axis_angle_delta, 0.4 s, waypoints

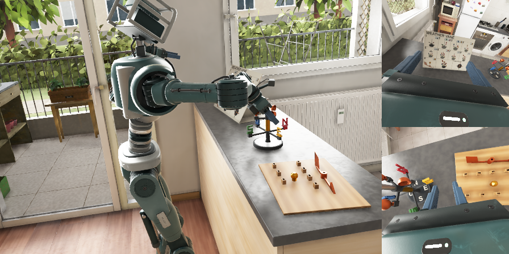R 494 -218 178, 60 -4 -80, -8 -100 0, 35. L 275 555 371, 95 -7 -29, -7 -100 0, 110. Base. Camera -75 -1347 612, 19 92 -33, 97 -23 -9

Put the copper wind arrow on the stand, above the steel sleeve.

right position: 4.0 -13.7 -4.1; rotation: 0.14 0.77 -0.63 1.5
left position: 0.0 0.0 0.0
